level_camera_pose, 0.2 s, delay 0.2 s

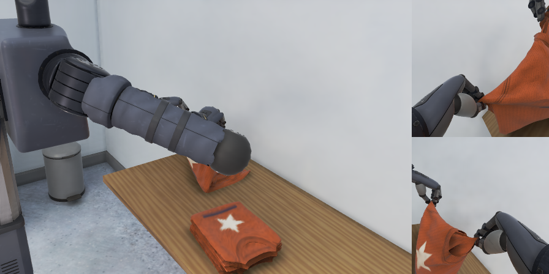R 46 510 1141, 27 80 53, 36 -60 72, 0, tips 15 40 125, 21 52 126, 2 47 125, -12 47 122, -28 49 110. L -53 582 1382, 58 80 12, -79 60 -15, 0, tips 13 -39 125, 22 -51 126, 3 -49 125, -12 -47 122, -28 -49 110. Base. Camera 769, 2 43 90, 100 -6 0
R512627535527580553536440572000t500500500i500500500m500500500r500500500l500500500 L487646596558580512421560485000t500500500i500500500m500500500r500500500l500500500 B500500500

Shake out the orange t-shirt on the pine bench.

R502638531522584549535446577000t505534483i498479491m502492495 L480653593552585509417553486000t506466483i496522490m502508496
